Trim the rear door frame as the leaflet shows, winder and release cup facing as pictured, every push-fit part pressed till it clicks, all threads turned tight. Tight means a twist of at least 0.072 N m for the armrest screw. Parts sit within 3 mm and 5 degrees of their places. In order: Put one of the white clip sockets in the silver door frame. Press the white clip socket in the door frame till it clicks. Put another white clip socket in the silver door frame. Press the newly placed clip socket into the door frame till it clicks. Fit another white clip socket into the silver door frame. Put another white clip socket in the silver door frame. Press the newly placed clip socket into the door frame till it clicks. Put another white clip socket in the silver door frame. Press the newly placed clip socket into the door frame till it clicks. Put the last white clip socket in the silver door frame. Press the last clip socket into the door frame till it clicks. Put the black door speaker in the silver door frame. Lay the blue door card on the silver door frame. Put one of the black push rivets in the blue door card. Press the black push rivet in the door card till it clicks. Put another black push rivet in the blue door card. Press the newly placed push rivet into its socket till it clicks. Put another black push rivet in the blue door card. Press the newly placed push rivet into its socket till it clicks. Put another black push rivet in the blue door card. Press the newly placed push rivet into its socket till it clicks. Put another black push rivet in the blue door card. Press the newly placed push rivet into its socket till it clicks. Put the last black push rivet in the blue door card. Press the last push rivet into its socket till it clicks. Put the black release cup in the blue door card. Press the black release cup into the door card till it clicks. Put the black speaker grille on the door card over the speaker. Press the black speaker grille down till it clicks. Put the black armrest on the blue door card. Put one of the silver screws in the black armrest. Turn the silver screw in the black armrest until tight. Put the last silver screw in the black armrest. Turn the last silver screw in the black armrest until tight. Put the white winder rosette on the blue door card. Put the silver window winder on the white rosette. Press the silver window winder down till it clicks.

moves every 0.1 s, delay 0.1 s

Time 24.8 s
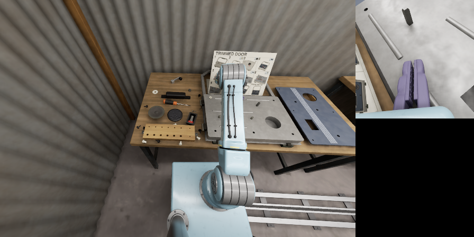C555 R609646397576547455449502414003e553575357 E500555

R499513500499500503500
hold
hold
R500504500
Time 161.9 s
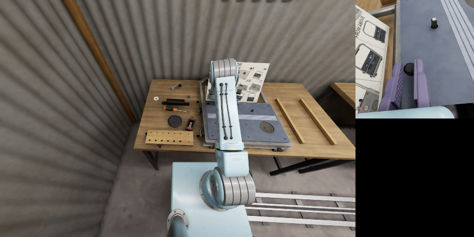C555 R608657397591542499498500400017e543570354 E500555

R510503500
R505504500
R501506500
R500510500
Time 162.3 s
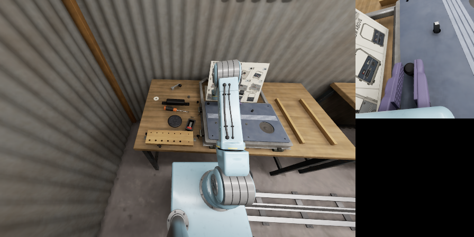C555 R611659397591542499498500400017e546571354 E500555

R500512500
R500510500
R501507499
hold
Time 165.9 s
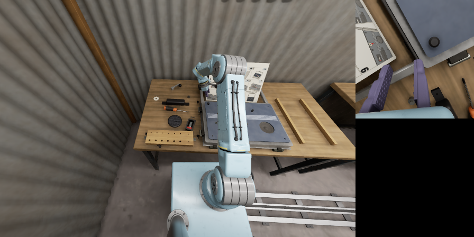C555 R549655411536592487465500406035e545564351 E500555

R461527511504506509500
R477527507503504506500
R488524503
R496519501
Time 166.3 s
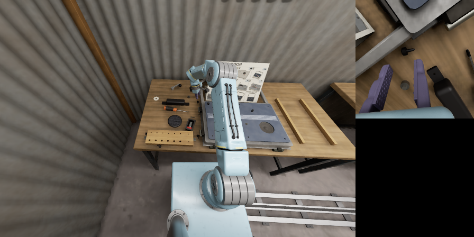C555 R534667415524596489458500409035e542573355 E500555

R500510500
hold
hold
hold
R500506500500499501500
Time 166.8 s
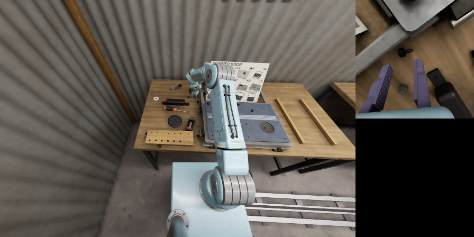C555 R534670415524596489458500409035e542576356 E500555

R500512500
R500516500500498500500
R500515500
R501512499500499500500
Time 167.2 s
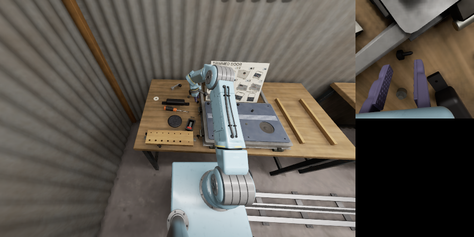C555 R534675415524597490460500408035e542579358 E500555

R502510499
R503510499
R503512499
R503510499
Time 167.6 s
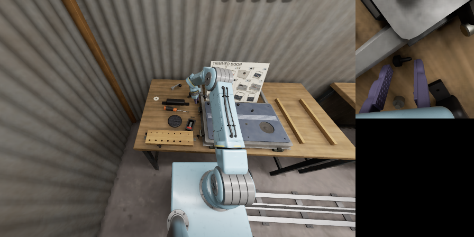C555 R535680415524597490461500408035e542582359 E500555

R502507499
hold
R500501500
R500500500500500500465
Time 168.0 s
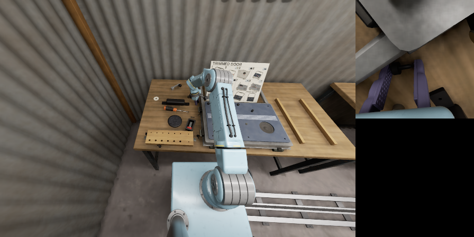C555 R535683415524597490461500408035e542583359 E500555

hold
hold
hold
hold
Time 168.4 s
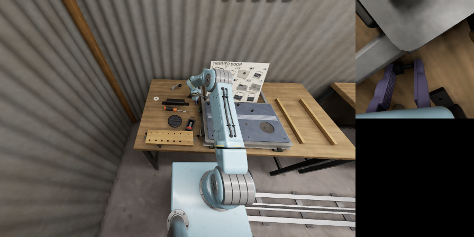C555 R535683415524597490461500408028e542583359 E500555

hold
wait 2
R499497500
R498492501
R496487502
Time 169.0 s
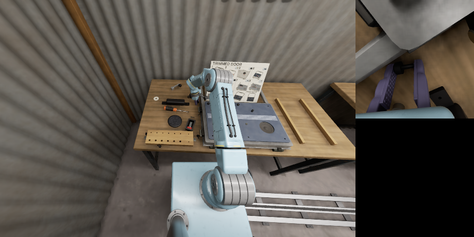C555 R535682415524597490461500408027e542583359 E500555

R496484502
R497487501
R498491501
hold
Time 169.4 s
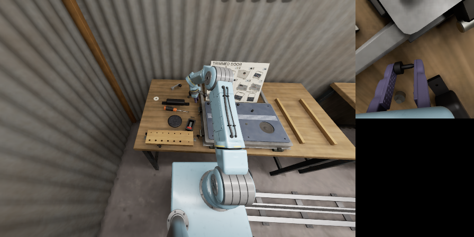C555 R534676415524597490461500408027e541579358 E500555

hold
hold
R500497500
R500494499500498500500
R497495492500491500500
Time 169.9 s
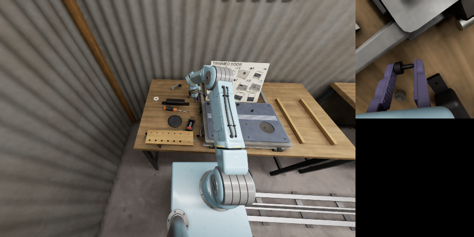C555 R533675415524597490461500408027e541579357 E500555

R493500485500482500500
R490505479500475500500e502483493
R489510477500472500500
R491512480500476500500
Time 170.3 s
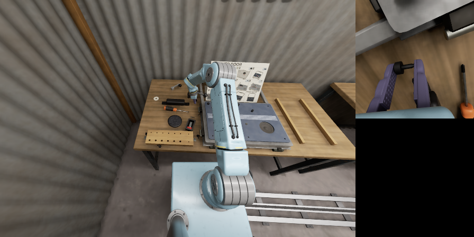C555 R531676408526597497490500401027e542571354 E500555

R492512486500483501500
R496511493500491501500
R500511497500497500500
R500508499
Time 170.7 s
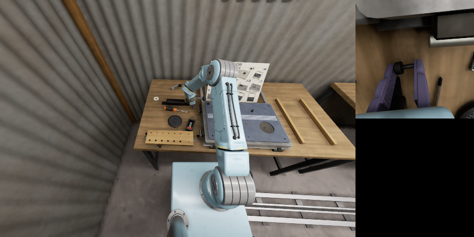C555 R528680403525597503511500401027e541570354 E500555

R500505500
hold
hold
hold
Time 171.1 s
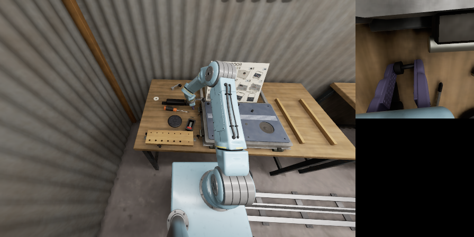C555 R528683403525597503512500401027e540572355 E500555

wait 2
R500500500500500500510
R500501499
R500501499500500500504
hold
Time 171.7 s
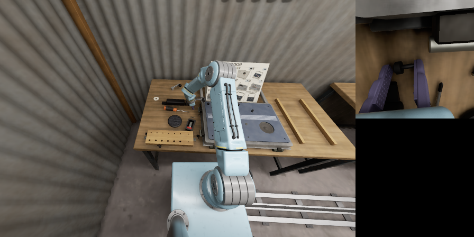C555 R528683402525597503512500401038e540572355 E500555

R500500499
hold
hold
hold
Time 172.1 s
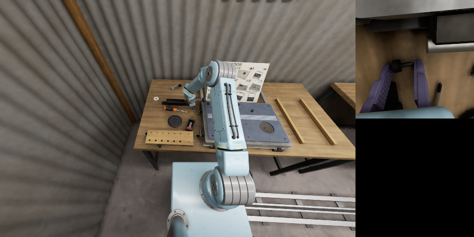C555 R528683402525597503512500401034e540572355 E500555

hold
hold
R500494500
R500487500500502500500
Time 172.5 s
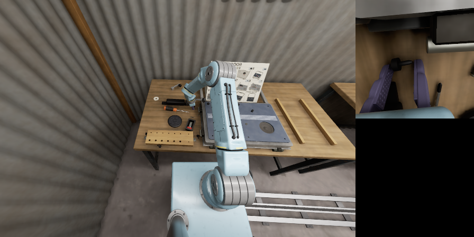C555 R528683402525597503512500401034e540572354 E500555

R501479500500515501500
R502474500500529502500
R502470501501539502500
R501470501501545502500
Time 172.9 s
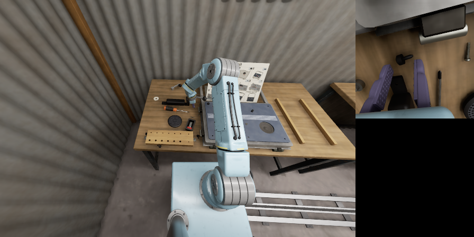C555 R529673402523597496482500402034e542566351 E500555

R500472501501548502500
R501474501501548502489
R501480501501546502500
R501485502502547502500
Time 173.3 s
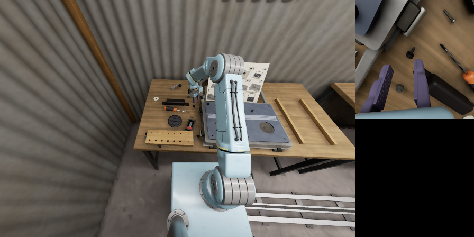C555 R529661403513598485422500438030e543561349 E500555

R500492502502547501500
R500497502502546500500
R500499502502547500500
R500500502502548500500e501495497
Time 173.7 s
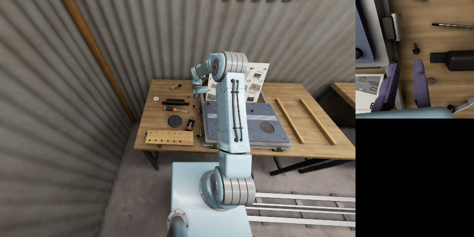C555 R529658403501599483400500495023e543560348 E500555

R500500503502548499500
R501501503502547498500
R501500502502547498500
R502499502502547498500
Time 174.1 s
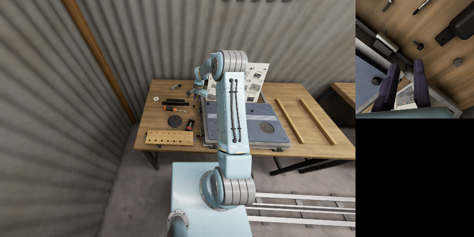C555 R529658404492599490423500563023e541557346 E500555

R502500503501547498500
R501501503501546498500
R502501502500547497500
R503501502500547497500
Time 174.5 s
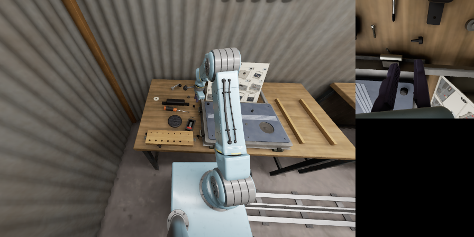C555 R530658406491600499493500600023e532555344 E500555

R503503502499547497500
R503504502499548497500
R503505503499547498500
R503506503498547498500
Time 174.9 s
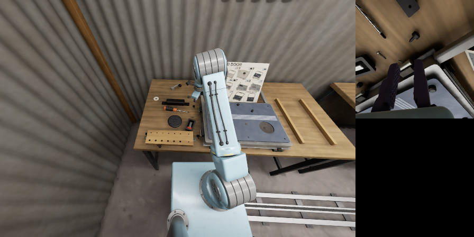C555 R531659407497600503561500580023e521558343 E500555

R503507502498545498500
R502509501498541499500
R502514501499532499500e490515505
R502518501499522499500e494515506
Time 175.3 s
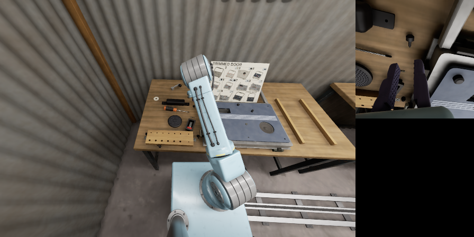C555 R532663408499600501596500527023e513565345 E500555

R501519500500511500500
R500516500
R500509499500501500500
R500503500
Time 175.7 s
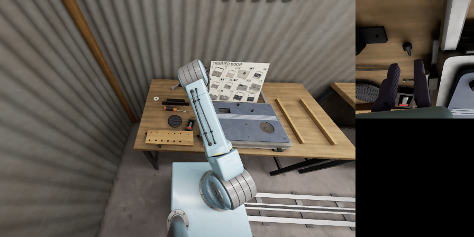C555 R532670408500600500599500512023e512569347 E500555

R500500500
hold
R500501500499499500500
R499505501493499500500
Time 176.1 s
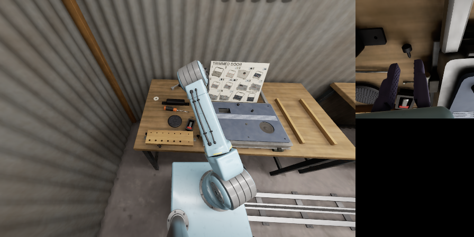C555 R533670408500600500599500512023e512570347 E500555

R499510502486500499500
R499515503481500498500e511535519
R498517503478500498500e522542523
R500517504479501498500e523545520
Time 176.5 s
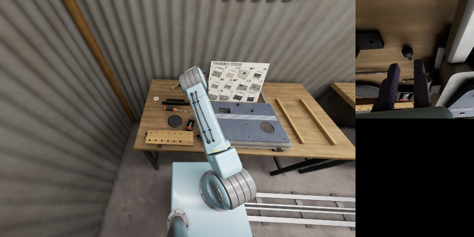C555 R532675409503597478599500513023e514579352 E500555

R500516503484500498500e515543515
R499513501490500499500e507532508
R499510500
R500505500
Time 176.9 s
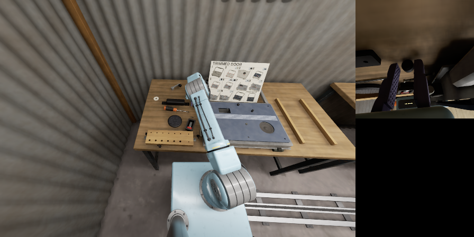C555 R532682410505591458599500512023e521598359 E500555

R500502500
R500501500500500500477
hold
hold
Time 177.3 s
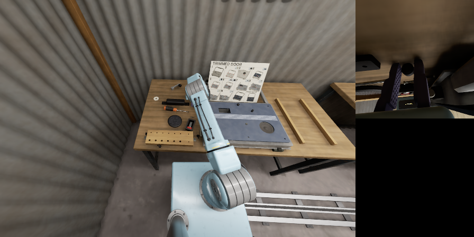C555 R532682410505591458599500512018e521598360 E500555

hold
R500500500
hold
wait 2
R500491500
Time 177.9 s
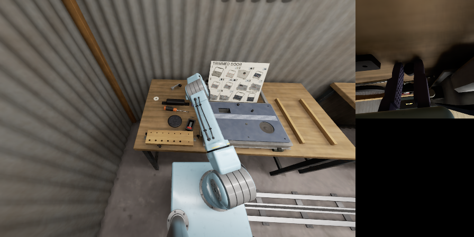C555 R532682410505591458599500512016e521598360 E500555

R501481500
R508469499502499500500
R518460497505499501500
R530454495508498501500
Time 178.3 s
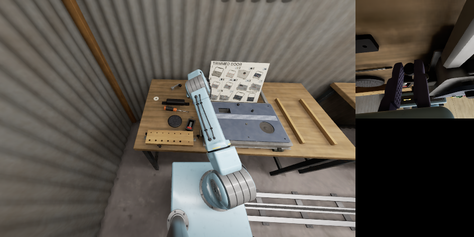C555 R535670409505592462599500513016e522587357 E500555

R540454493509498501500
R544459492511497501500
R548464492513497502500
R552472491515496502500
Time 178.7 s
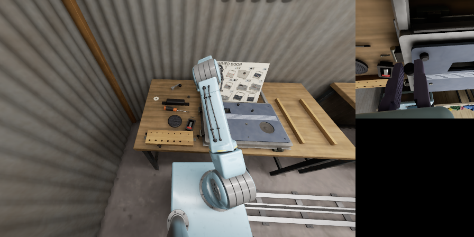C555 R552653407504597476599500517016e527570351 E500555

R556482491517496503500
R559491490519495504500
R562496489521495504500
R561499490521495504500
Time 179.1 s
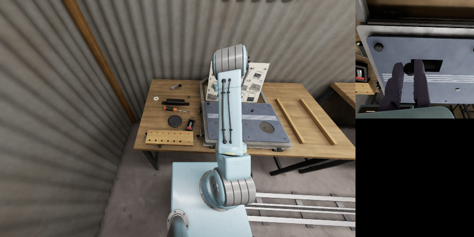C555 R580647403498600506597500525016e547551342 E500555

R560499490521495505500e554486482
R556499490519495506500e547494486
R553499491518495505500e544500488
R551498491518495505500e550502485
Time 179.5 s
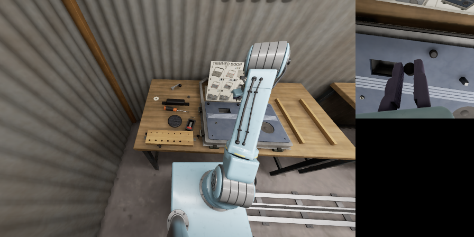C555 R605646400488593534595500532016e568547336 E500555

R553498491518495506500
R552498491517495506500
R555499490518495507500
R557498489519495508500
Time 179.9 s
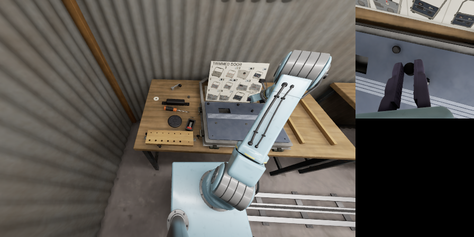C555 R628646396476580555592500539016e594552328 E500555

R560499488520495508500
R558500488518495507500
R558502488517496507500
R555505488515496507500
